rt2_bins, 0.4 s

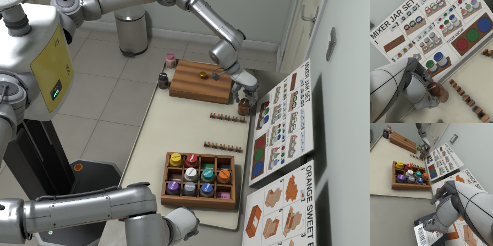R 614 -443 194, -1 0 -100, 57 82 -1, 32, tips 13 17 134, 16 84 135, 7 47 80, -11 44 72. L 770 203 66, 6 -1 -100, -98 20 -6, 26, tips 14 -20 134, 16 -77 136, 7 -47 80, -11 -43 71. Base. Camera 694 -827 1099, -11 64 -76, 99 16 0

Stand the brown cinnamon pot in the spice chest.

0 128 128 128 128 128 128 178 128 128 128 128 128 128 128 128 128 128 128 128 128 128 128 128 128 128 215 128 124 128 128 133 128 128 128 128 128 128 128 128 128 128
